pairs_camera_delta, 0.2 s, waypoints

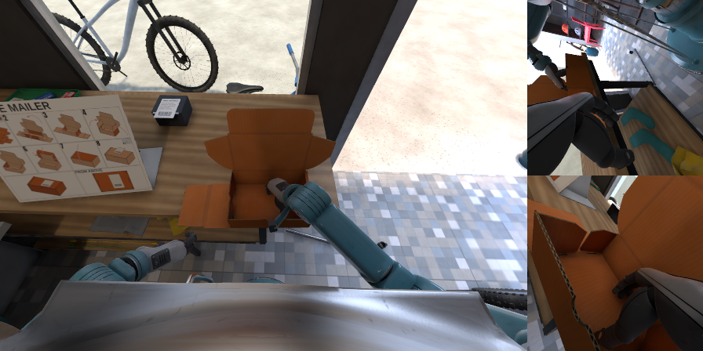R 40 86 628, 0 54 84, -40 -77 49, 73, tips 15 3 124, 21 90 126, 4 91 126. L -257 193 575, -29 -4 96, -95 17 -27, 56, tips 15 -11 124, 21 -82 125, 4 -82 125. Base. Head 1 57. Camera 592, 0 -54 -84

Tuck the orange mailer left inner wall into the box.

R: position x=+1 y=+6 z=+5 rotation rx=-1.9 ry=+0.4 rz=-0.6 grip=+4 thumb thumb_x=+0 thumb_y=+0 thumb_z=-1 index index_x=+0 index_y=+1 index_z=+0 middle middle_x=+1 middle_y=+8 middle_z=+2 | L: position x=-2 y=-8 z=+43 rotation rx=+2.4 ry=-2.3 rz=+0.6 thumb thumb_x=+0 thumb_y=+0 thumb_z=+0 index index_x=+0 index_y=+1 index_z=+0 middle middle_x=+0 middle_y=+0 middle_z=+0 | base forward=+0 left=+0 turn_left=+0.0
